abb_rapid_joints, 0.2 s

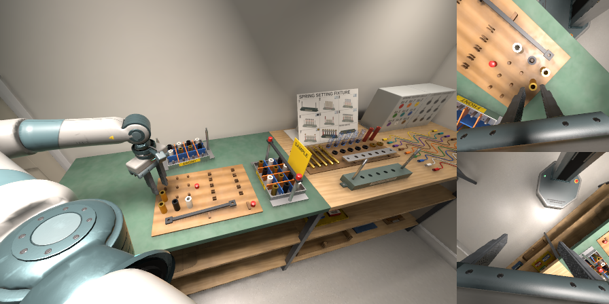R joints 123 56 -95 124 -62 98 -111, 444 -275 329, 0 0 -100, 0 100 0, 128. L joints 79 105 -87 137 -94 83 -48, 294 513 94, 0 0 -100, -99 -16 0, 38. Torso joints 726. Base. Head 37 39. Camera 122 52 603, 62 47 -63, 60 -80 0
T_ROB_R: MoveAbsJ [123.2,55.6,-95.1,123.6,-61.9,98.1,-110.9], vmax, fine, tool0;
T_ROB_R: g_MoveTo 128.0;
T_ROB_L: MoveAbsJ [79.1,105.0,-87.1,136.9,-93.7,83.0,-48.3], vmax, fine, tool0;
T_ROB_L: g_MoveTo 37.7;
Set_torso [726.1];
Set_base [0.0,0.0,0.0];
Set_head [36.9,38.9];

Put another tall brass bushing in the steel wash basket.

T_ROB_L: MoveAbsJ [79.0,103.2,-86.7,136.4,-93.7,83.3,-48.3], vmax, fine, tool0;
Set_base [0.0,0.0,0.7];
